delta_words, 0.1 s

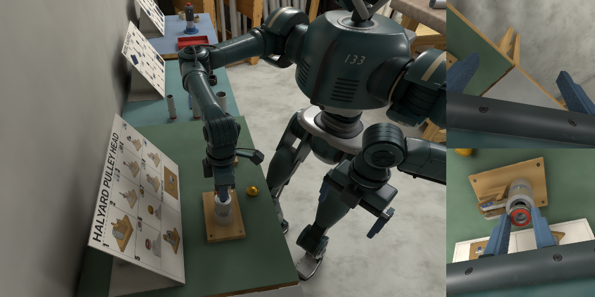R -13 586 450, 0 100 1, 15 1 -99, 30. L 264 532 341, 0 100 1, 66 1 -76, 110. Base. Camera 746, -1 69 72, 100 2 0

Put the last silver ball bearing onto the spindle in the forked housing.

R down 11 tipaway 0 close 30 L right 0 B500500500
